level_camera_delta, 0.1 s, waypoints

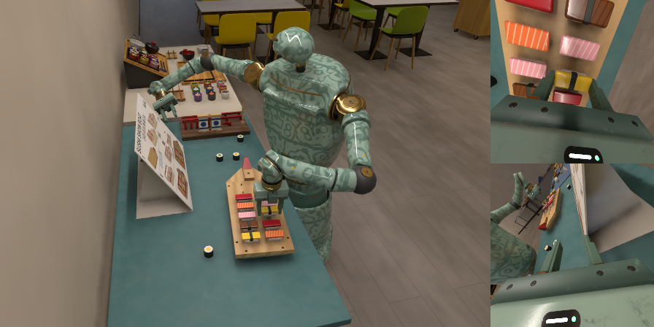R -345 810 1544, 39 33 -86, -86 48 -20, 40. L 96 860 949, 1 100 6, 99 -1 12, 61. Base. Camera 1713, 1 57 82, 100 -1 0

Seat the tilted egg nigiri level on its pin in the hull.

R500500500501499500500 L500502500499500500494 B500500500
